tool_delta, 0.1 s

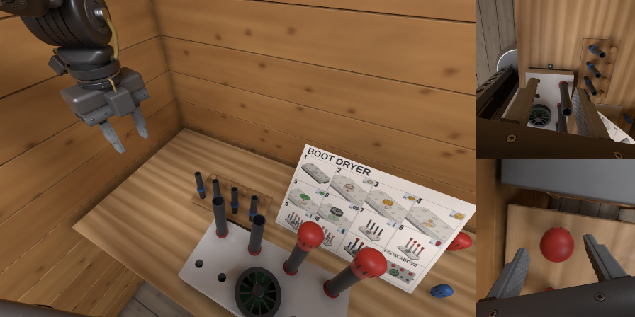R 803 601 201, 17 98 -2, -11 0 -99, 68. L -214 272 313, 0 100 1, 60 0 80, 44. Base. Camera 697, 0 73 69, 100 0 0

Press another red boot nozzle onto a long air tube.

R492500538500500499500 L500501500 B500500500
